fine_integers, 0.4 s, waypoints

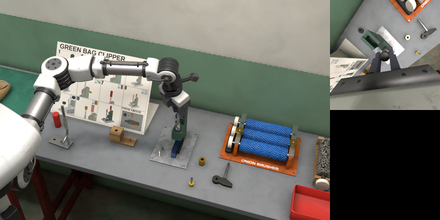R 817 -187 204, 25 -5 -97, -28 -96 -2, 23. Base. Camera -159 -794 1291, 60 41 -69, 57 -82 1
81669,-18703,20447,30690,-4370,3937,2251,0,0,0

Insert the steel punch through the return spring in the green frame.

81748,-18578,16422,30719,-4370,3776,0,-1,-1,-1
